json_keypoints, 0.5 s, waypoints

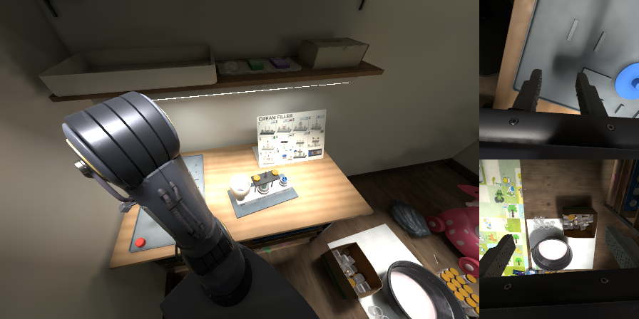R 325 -345 342, 0 0 -100, 47 88 0, 110. L 33 443 145, -3 1 -100, 34 94 -1, 41. Base. Head 43 47. Camera 29 54 749, 50 46 -73, 68 -73 0
{"right": {"points": [325.8, -344.6, 461.7, 294.7, -402.0, 341.9, 356.1, -287.4, 341.6]}, "left": {"points": [36.6, 442.1, 265.4, 43.1, 471.3, 145.3, 22.6, 414.1, 145.6]}, "base": [0.0, 0.0, 0.000], "head": [0.750, 0.824]}

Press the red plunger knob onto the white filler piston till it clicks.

{"right": {"points": [325.8, -344.3, 461.9, 294.6, -401.8, 342.1, 356.1, -287.2, 341.6]}, "left": {"points": [-34.9, 472.8, 226.4, -53.0, 497.6, 106.5, -28.1, 442.2, 106.7]}, "base": [-0.1, 0.0, 0.000]}
